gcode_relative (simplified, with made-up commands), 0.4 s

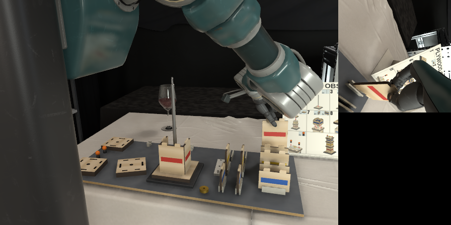R 671 -317 159, -2 -51 -86, 100 1 -3, 1, tips 14 37 124, 24 53 126, 7 55 125, -10 40 60, -21 41 54. Base. Camera -337 -289 498, 90 33 -29, 33 -94 -5

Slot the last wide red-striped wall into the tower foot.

G91 G1 X-2.5 Y9.6 Z3.4 A0.0 B0.0 C-0.3 S0.0
M100 (ring) 0.1 1.0 -1.5
M100 (little) 0.0 0.3 -1.2
